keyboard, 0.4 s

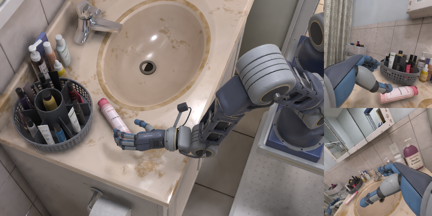R 232 941 1093, -56 15 -82, -83 1 56, 81, tips 13 -10 103, 18 89 104, 3 90 105, -11 90 102. L -104 1130 596, -70 38 60, 71 32 62, 60, tips 12 -3 104, 18 -76 105, 3 -76 106, -10 -76 102. Camera 2070, -1 86 50, 100 1 0

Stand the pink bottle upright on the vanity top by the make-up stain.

L> a7 r3 w23 k15 q5 l3
